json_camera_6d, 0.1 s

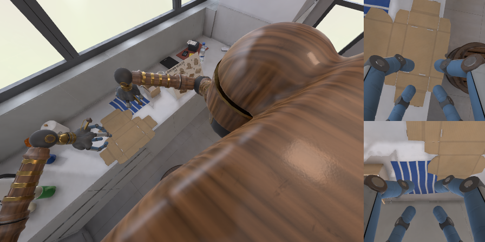R -355 -154 841, -28 20 94, -96 -7 -27, 56, tips 0 -38 179, 37 0 179, 0 37 179, -37 0 179. L -497 105 779, 29 10 95, 92 -29 -25, 56, tips 0 38 179, 37 0 179, 0 -38 179, -37 0 179. Base. Head -47 62. Camera 1017, 0 -46 -89
{"right": {"position": [-0.355, -0.154, 0.841], "rotation": [-0.016, 0.977, -0.212, -0.961, -0.074, -0.267], "gripper": 0.056, "thumb": [0.000, -0.038, 0.179], "index": [0.037, 0.000, 0.179], "middle": [0.000, 0.037, 0.179], "ring": [-0.037, 0.000, 0.179]}, "left": {"position": [-0.497, 0.105, 0.779], "rotation": [-0.250, -0.952, 0.179, 0.923, -0.290, -0.252], "gripper": 0.056, "thumb": [0.000, 0.038, 0.179], "index": [0.037, 0.000, 0.179], "middle": [0.000, -0.038, 0.179], "ring": [-0.037, 0.000, 0.179]}, "base": [0.000, 0.000, 0.000], "head": [-0.815, 1.089]}

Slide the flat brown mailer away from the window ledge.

{"right": {"position": [-0.355, -0.154, 0.841], "rotation": [-0.016, 0.977, -0.213, -0.961, -0.074, -0.268], "gripper": 0.056, "thumb": [0.000, -0.037, 0.178], "index": [0.038, 0.000, 0.179], "middle": [0.000, 0.038, 0.179], "ring": [-0.038, 0.000, 0.179]}, "left": {"position": [-0.517, 0.110, 0.772], "rotation": [-0.207, -0.959, 0.195, 0.955, -0.241, -0.171], "gripper": 0.056, "thumb": [0.000, 0.038, 0.179], "index": [0.037, 0.000, 0.179], "middle": [0.000, -0.037, 0.179], "ring": [-0.037, 0.000, 0.179]}, "base": [0.000, 0.000, 0.000], "head": [-0.815, 1.089]}
